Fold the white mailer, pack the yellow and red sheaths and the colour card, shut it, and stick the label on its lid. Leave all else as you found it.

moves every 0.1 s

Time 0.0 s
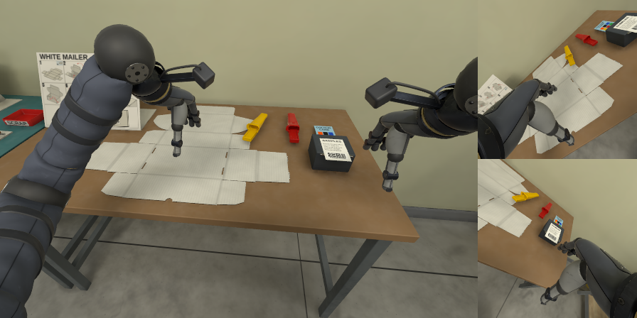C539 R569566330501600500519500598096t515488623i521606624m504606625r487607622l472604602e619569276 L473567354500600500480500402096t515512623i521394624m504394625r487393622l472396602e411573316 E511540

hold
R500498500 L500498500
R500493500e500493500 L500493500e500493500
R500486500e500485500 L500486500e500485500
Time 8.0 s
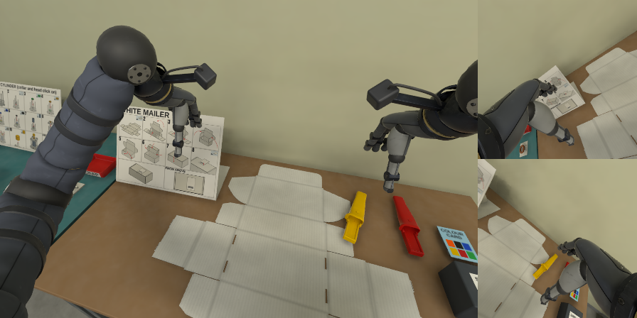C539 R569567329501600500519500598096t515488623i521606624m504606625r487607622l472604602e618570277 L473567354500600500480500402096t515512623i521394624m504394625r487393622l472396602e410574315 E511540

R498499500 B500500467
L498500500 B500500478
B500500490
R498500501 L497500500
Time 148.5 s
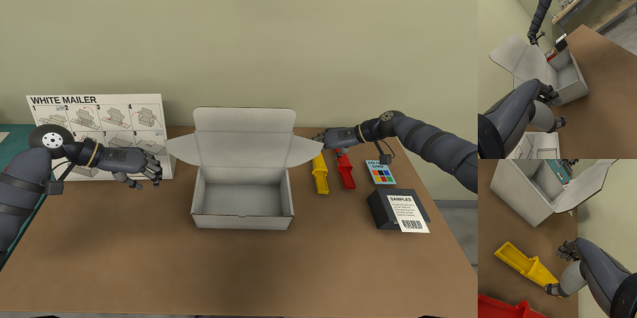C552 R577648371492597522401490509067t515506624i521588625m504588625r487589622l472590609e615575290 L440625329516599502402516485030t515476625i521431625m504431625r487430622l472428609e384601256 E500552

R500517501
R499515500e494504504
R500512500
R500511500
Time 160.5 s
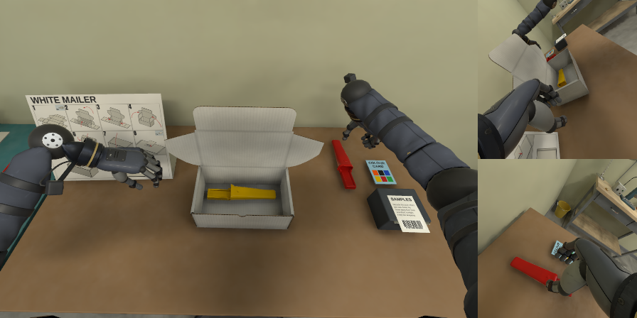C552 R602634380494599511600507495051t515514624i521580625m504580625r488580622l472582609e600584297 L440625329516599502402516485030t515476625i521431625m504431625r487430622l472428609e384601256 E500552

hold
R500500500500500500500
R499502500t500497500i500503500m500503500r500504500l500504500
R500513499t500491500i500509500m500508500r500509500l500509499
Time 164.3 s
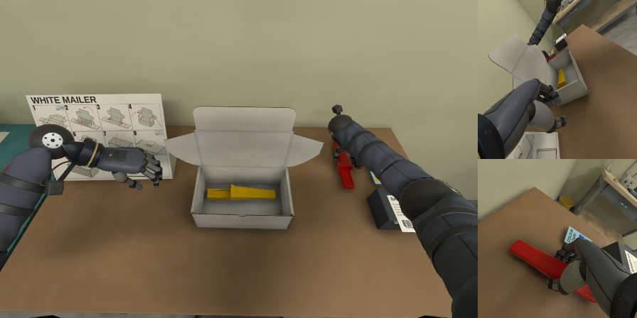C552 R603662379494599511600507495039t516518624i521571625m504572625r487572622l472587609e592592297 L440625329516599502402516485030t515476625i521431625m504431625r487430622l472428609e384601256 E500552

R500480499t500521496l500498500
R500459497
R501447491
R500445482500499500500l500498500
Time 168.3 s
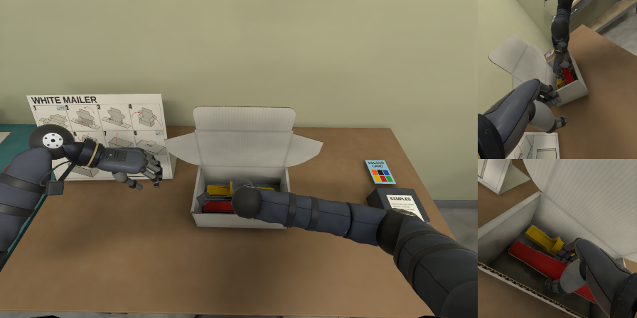C551 R501658331495600495502506600040t516515625i521570626m504570624r488572622l472572609e582608290 L440625329516599502402516485030t515476625i521431625m504431625r487430622l472428609e384601257 E500552

Rt500498500i500503500m500504500r500503500l500504500
Rt500498500i500505500m500506501r500504500l500505500
Rt500497500i500508500m500508502r500506500l500508500
Rt499499500m500510503
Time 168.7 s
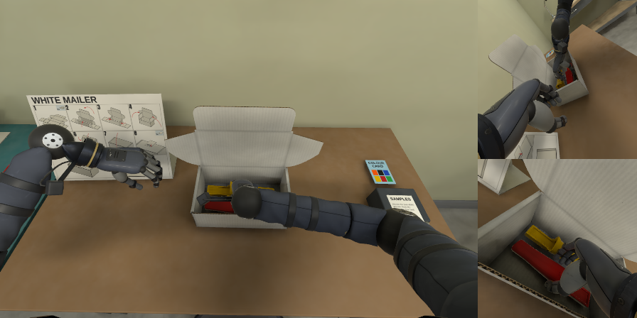C551 R501658330495600494502506600047t516512625i521576626m504572623r488577622l472579609e582607290 L440625329516599502402516485030t515476625i521431625m504431625r487430622l472428609e384601257 E500552

Rt499501500m501511503
Rt500503500m501512503
Ri500503500m501512503
Ri500501500m501511503
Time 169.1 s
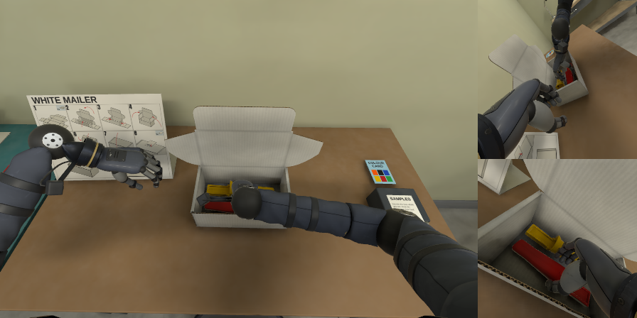C551 R501658330495600494502506600049t515514625i521580625m504576624r488579622l472582609e582608290 L440625329516599503402516485030t515476625i521431625m504431625r487430622l472428609e384601257 E500552

Rm500512503
Ri500499500
Rm500510502
hold
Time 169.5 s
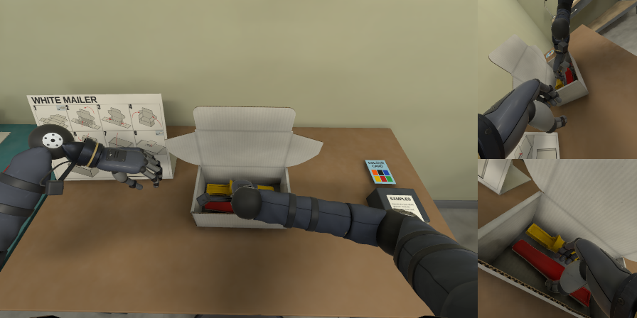C551 R501658330495600495502505600050t515514625i521579625m504580626r488579622l472582609e582608290 L440625329516599503402516485030t515476625i521431625m504431625r487430622l472428609e384601257 E500552

R502498501
R502479501m500508501e503491509
R501460502m500501500e502485514
R500452500m500493499e500484515
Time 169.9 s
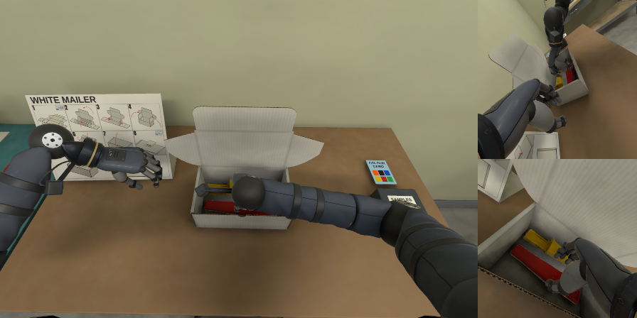C552 R501647329495600492502508600053t515514625i521579625m504587627r488579622l472582609e583604291 L440625329516599502402516485030t515476625i521431625m504431625r487430622l472428609e384601256 E500552

R506452498500502500500m500492499e502486512
R518454498502505499500m500494499e509486509
R535463500504510498500
R554478500507516497500
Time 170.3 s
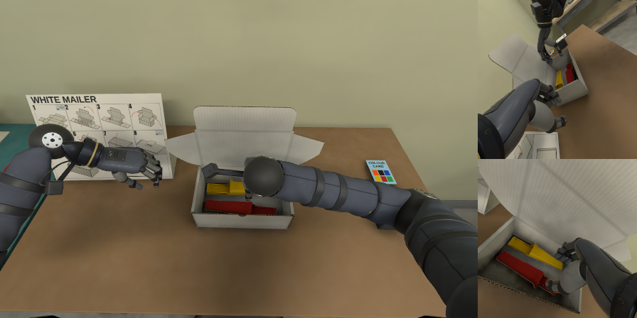C552 R512628329496600498513503599050t516514625i521579625m504580626r488579622l472582609e588598295 L440625329516599502402516485030t515476625i521431625m504431625r487430622l472428609e384601256 E500552

R565489500508520497500
R569494500507521498500e544491476
R569497503506522498500e543487474
R568500507503523499500e539487473
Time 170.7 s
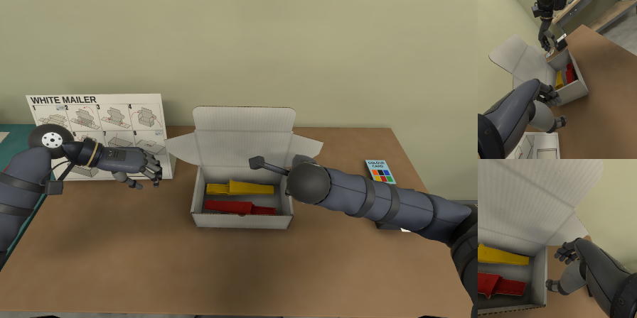C552 R542626331500600508544493589050t516514625i521579625m504580626r488579622l472582609e606595285 L440625329516599502402516485030t515476625i521431625m504431625r487430622l472428609e384601256 E500552

R567502510501524501500e535486473
R568503511500525501500e532484474
R568503511500525501500e528483475
R567503512500524502500e523483477
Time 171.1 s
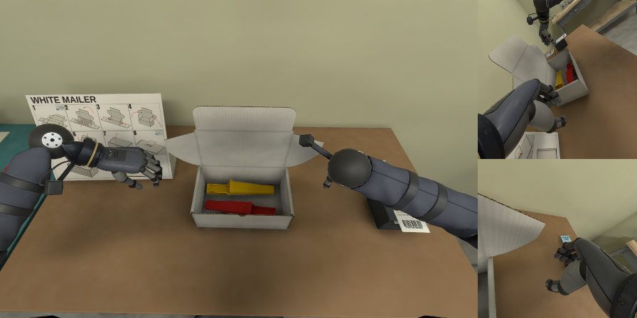C552 R572627335500600508574494567050t516514625i521579625m504580626r488579622l472582609e621587273 L440625329516599502402516485030t515476625i521431625m504431625r487430622l472428609e384601256 E500552

R566504515500524502500e519484481
R564506520500523501500e513487488
R561509526501522501500
R557512533501521501500
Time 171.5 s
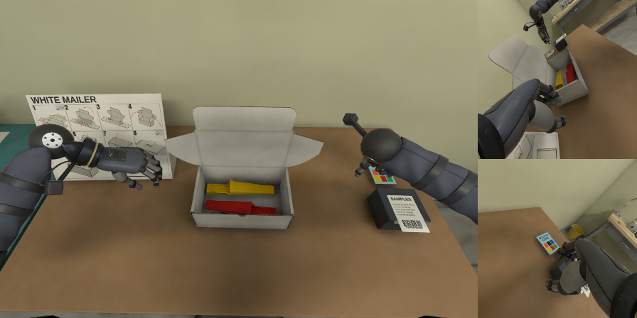C552 R597630343500600509591496541050t516514625i521579625m504580626r488579622l472582609e626582267 L440625329516599502402516485030t515476625i521431625m504431625r487430622l472428609e384601256 E500552

R555514536501520501500
R554514538501519502500
R553515538501518502500
R552514537501518501500e480502530
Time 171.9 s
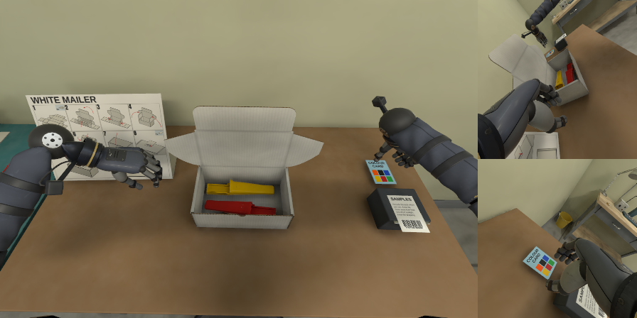C552 R622636359499600509599500512050t516514625i521579625m504580626r488579622l472582609e621585274 L440625329516599502402516485030t515476625i521431625m504431625r487430622l472428609e384601256 E500552

R541511529501515500500
R519505515
R503501504501502499500
hold
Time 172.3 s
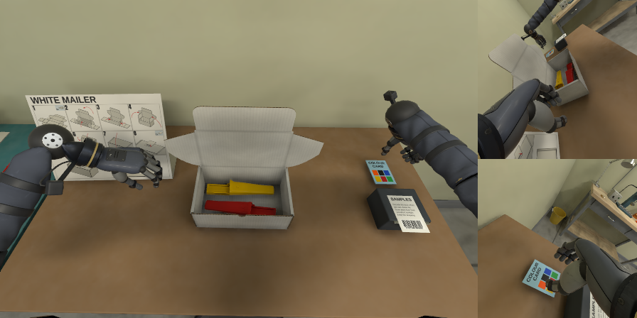C552 R633639367500599510600500497050t516514625i521579625m504580626r488579622l472582609e616584282 L440625329516599502402516485030t515476625i521431625m504431625r487430622l472428609e384601256 E500552

hold
hold
hold
R499501501
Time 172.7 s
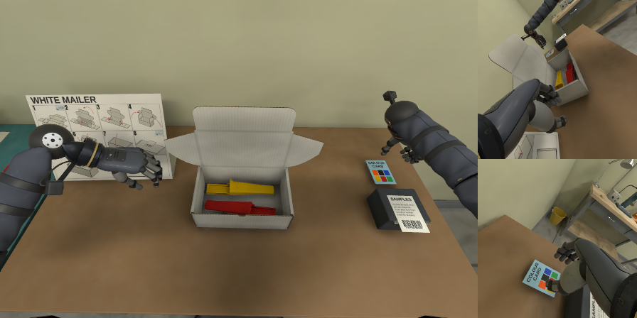C552 R633639367501599511600500498050t516514625i521579625m504580626r488579622l472582609e616585282 L440625329516599502402516485030t515476625i521431625m504431625r487430622l472428609e384601256 E500552

R499501500
hold
hold
hold
R500508500t499492500i500508500m500507500r500508500l500507500
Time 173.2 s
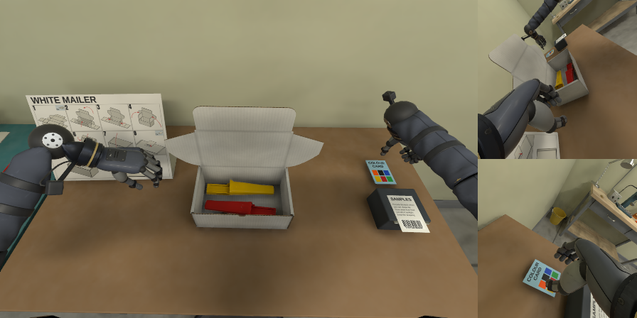C552 R633640367501599511600500498050t516514625i521579625m504580626r488579622l472582609e616585282 L440625329516599502402516485030t515476625i521431625m504431625r487430622l472428609e384601256 E500552

R500515500t499484500i500516500m500515500r500516500l500514497
R500518499t500479500i500521500m500520500r500518500l500518495
R500518500m500515499r500514499
R500517500r500509500
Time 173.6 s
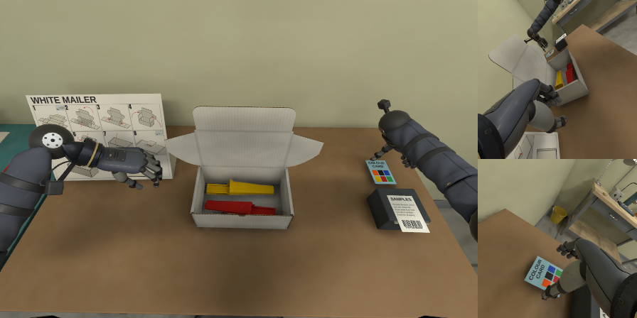C552 R633648367500599511600500498092t515493625i521601626m504600626r488599622l472600604e614587282 L440625329516599502402516485030t515476625i521431625m504431625r487430622l472428609e384601256 E500552

R500515499
R500514499r500502500
R500512500
R500510500
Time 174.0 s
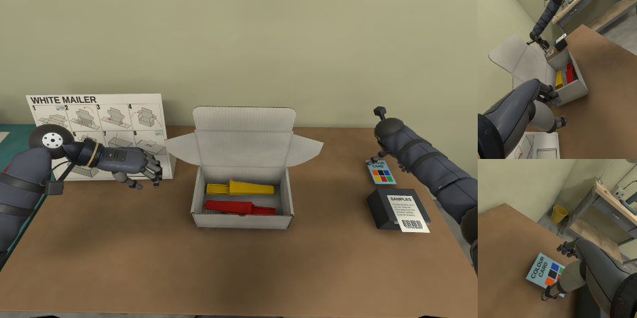C552 R633653367500599511600500498093t515493625i521601626m504601625r488602622l472601604e612590283 L440625329516599502402516485030t515476625i521431625m504431625r487430622l472428609e384601256 E500552

R500509500
R500509500
R500509500
R500509499
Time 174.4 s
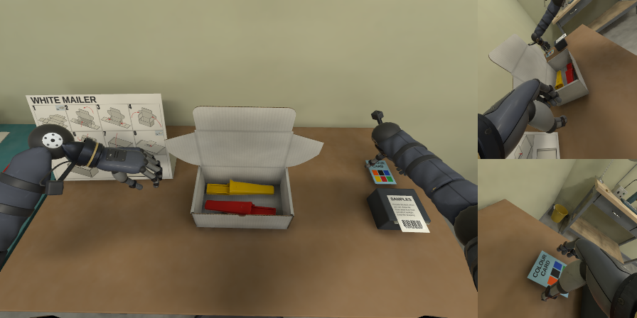C552 R633658367500599511600500498093t515493625i521601626m504601625r488602622l472601604e611591283 L440625329516599502402516485030t515476625i521431625m504431625r487430622l472428609e384601256 E500552

R500509499
R500509500
R500509500
R500509500
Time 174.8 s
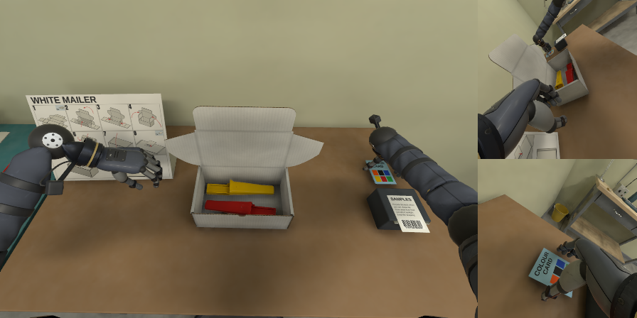C552 R633662367500599511600500498093t515493625i521601626m504601625r488602622l472601604e609593284 L440625329516599502402516485030t515476625i521431625m504431625r487430622l472428609e384601256 E500552

R500508500
R500504500
hold
R500500500
R500500500
Rt500503500i500496500m500495500r500496500l500499501
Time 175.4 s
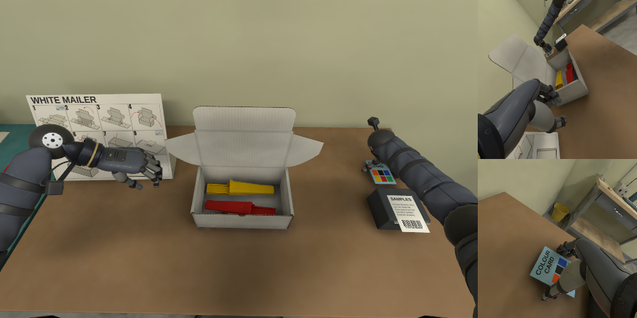C552 R633664367501599511600500498093t515493625i521601626m504601625r488602622l472601604e608593284 L440625329516599502402516485030t515476625i521431625m504431625r487430622l472428609e384601256 E500552

Rt500504500i500495500m500494500r500495500l500498501
Rr500495500
Rt500504500i500496500m500494501r500495500l500496502
Rt500504500i500496500m500495500r500495500l500495502
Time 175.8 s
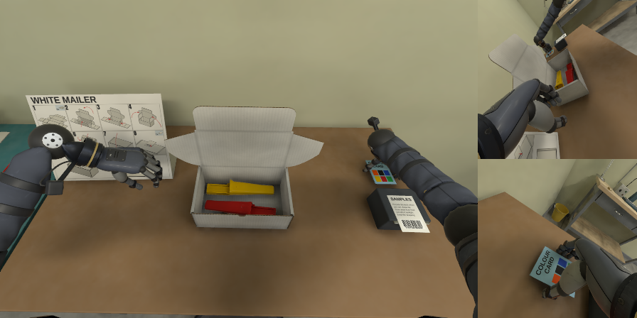C552 R633663367501599511600500498083t515497625i521596626m504595625r488596621l472597606e608593284 L440625329516599502402516485030t515476625i521431625m504431625r487430622l472428609e384601256 E500552

Rt500504500i500496500m500495500r500495500l500495502
Rt499504500i500496500m500495500r500495500
Rt499504500i500496500m500495500r500495500l500494502
Ri500496500m500495500r500495500l500491501
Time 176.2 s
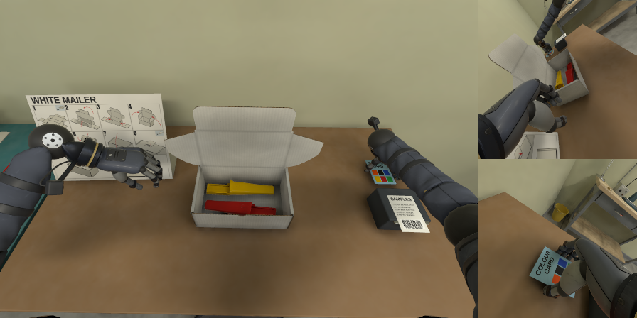C552 R633663367501599511600500498072t515502625i521590626m504588625r488590621l472592608e608593284 L440625329516599502402516485030t515476625i521431625m504431625r487430622l472428609e384601256 E500552

Rt500503500i500496500m500495500r500495500
Rt500498500i500496500m500495500r500495500l500495500
Ri500496500m500495500r500495500l500502500
Rt500499500i500501500m500495500r500501500
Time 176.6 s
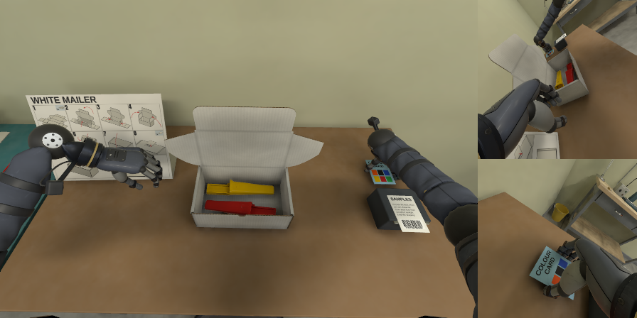C552 R633663367501599511600500498069t515501625i521586626m504583625r488585621l472584609e608593284 L440625329516599502402516485030t515476625i521431625m504431625r487430622l472428609e384601256 E500552

Rt500499500m500495500
Rt500502500i500499500m499500500r500499500l500499500
Rt500507501i500495500m500499500r500499500l500499500
hold
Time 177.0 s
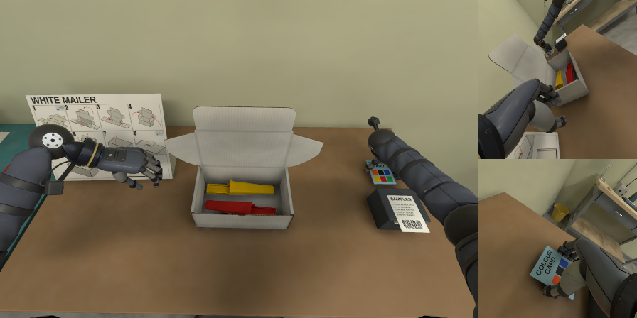C552 R633663367501599511600500498067t515502625i521586626m504581626r488584622l472586609e608593284 L440625329516599502402516485030t515476625i521431625m504431625r487430622l472428609e384601256 E500552

Rt500508500i500495500m500497499r500499500l500499500
Rt500507500
Rt500508500i500495500m500496499l500498500
Rt500510500i500493500m500496500r500498500
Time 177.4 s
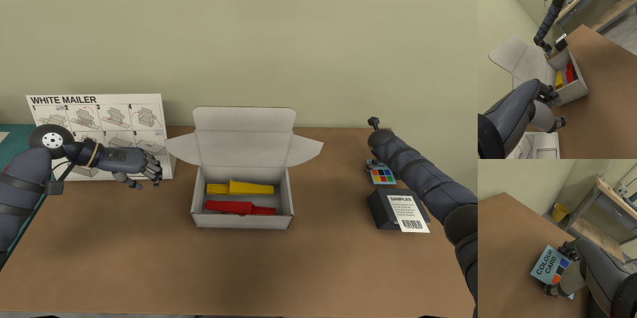C552 R633663367501599511600500498064t515504625i521585625m504580625r488584622l472586609e608593284 L440625329516599502402516485030t515476625i521431625m504431625r487430622l472428609e384601256 E500552

Rt500512500i500492500m500496500l500498500
Rt500512500m500496500l501497501
R499490500t500512500i500492500m500495500r500498500
R499471500m500495499e514488496
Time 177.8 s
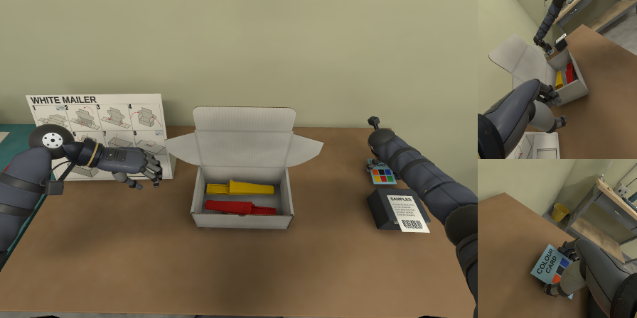C552 R633663367501599510600500498061t516505625i521583626m504579625r488582622l472585609e609593284 L440625329516599502402516485030t515476625i521431625m504431625r487430622l472428609e384601256 E500552

R497453496500499500500l501498500e522482491
R493444490e525480485
R484449480499494500500t499513500m500501500l500499500
R470462468498484500500
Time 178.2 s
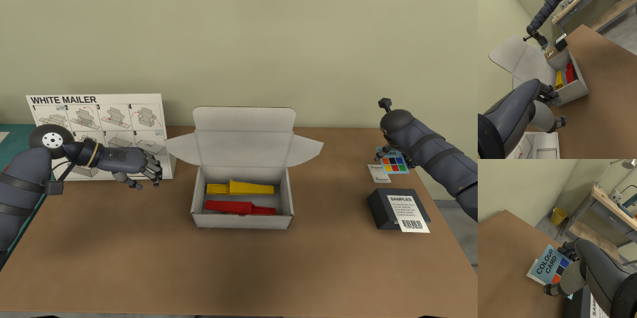C552 R629640362501599511600499502060t516504625i521583626m504576625r488581622l473585609e619585277 L440625329516599502402516485030t515476625i521431625m504431625r487430622l472428609e384601256 E500552

R460475460498477500500l500497501
R455483456498474500500
R453487454497472500500
R452489455497472500500t499513500m500499500l501499500
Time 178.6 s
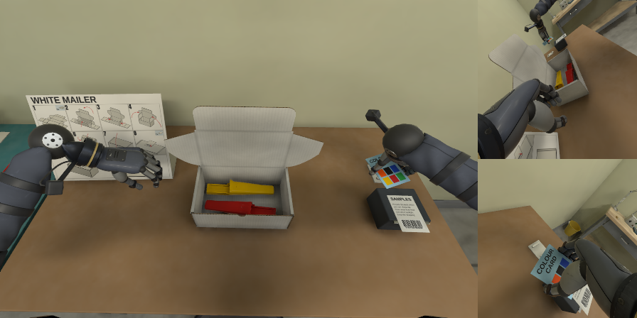C552 R610631344498600508592498539060t515504625i521583626m504577625r488581622l472585609e630578262 L440625329516599502402516485030t515476625i521431625m504431625r487430622l472428609e384601256 E500552

R449490462497473500500
R443493473498474500500e502497497
R438496485499475500500e493509511
R434498495499477501500e484521522
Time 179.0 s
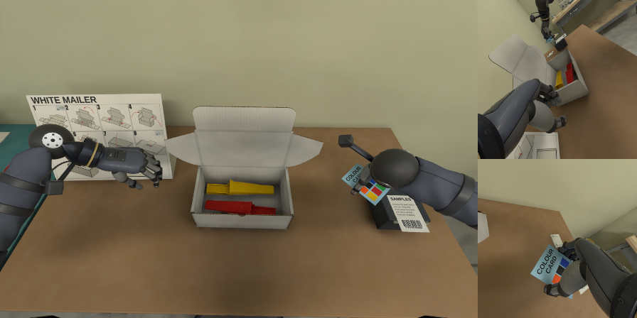C552 R585628332497600505570499571060t515505625i521583626m504576625r488581622l473586609e631577260 L440625329516599502402516485030t515476625i521431625m504431625r487430622l472428609e384601256 E500552

R433499500499479501500e477527528
R434499501499479500500e473527531
R434499500500479500500e470524532
R434499500500479500500e467521532
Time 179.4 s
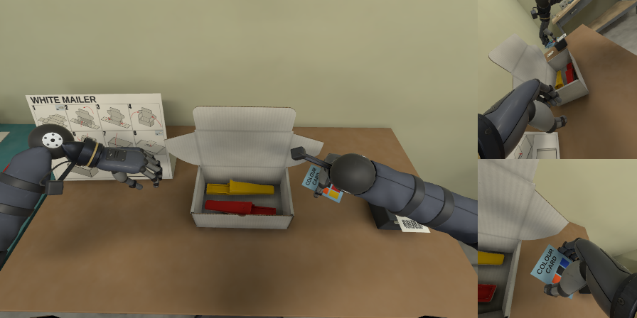C552 R556627332496600502544500590060t515505625i521583626m504576625r488581622l473586609e620589273 L440625329516599502402516485030t515476625i521431625m504431625r487430622l472428609e384601256 E500552

R435499501500480501500e464519530
R438501501500482501500e462516528
R441503502501485500500e462514526
R445505502502488500500e461513523
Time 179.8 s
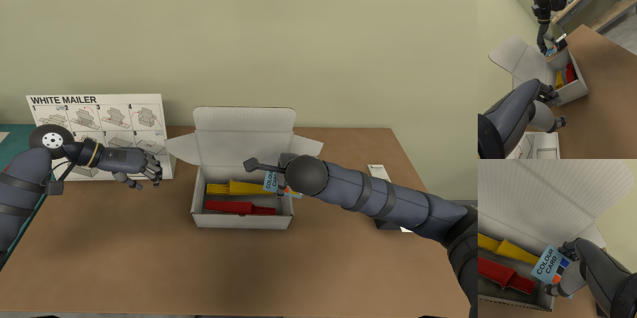C552 R528628332496600502517499599060t515505625i521583626m504576625r488581622l473586609e603596286 L440625329516599502402516485030t515476625i521431625m504431625r487430622l472428609e384601256 E500552

R449508503503490500500e463512518
R451512503503491500500e464511514
R461520505502493501500e472510507
R478531507501496501500l499498501e486511498
